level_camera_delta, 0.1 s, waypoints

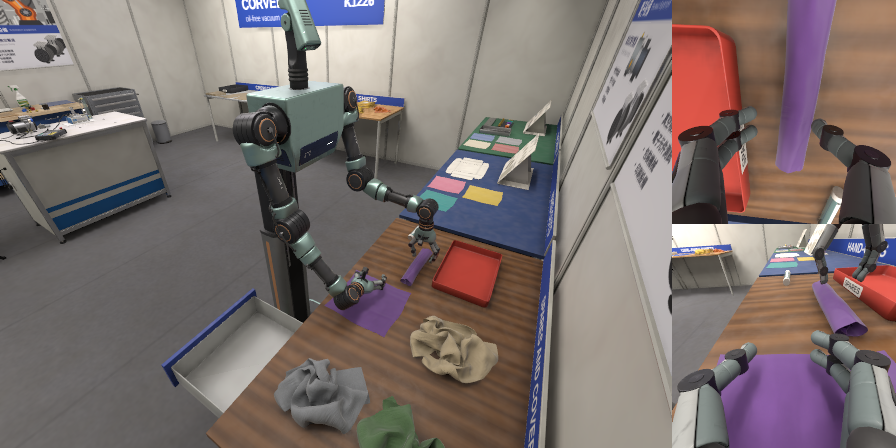R 145 866 929, 51 31 80, 84 0 -54, 60, tips 0 -39 146, 12 37 146, -12 37 146. L 370 843 1027, 6 100 -3, -84 7 54, 60, tips 0 39 145, 12 -38 147, -12 -38 147. Base. Camera 1716, -1 55 84, 100 2 0

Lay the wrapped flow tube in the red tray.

R500500500500501500501t500500500i500501500m500500500 L498499501503500505501i500500500m500500500 B500500500
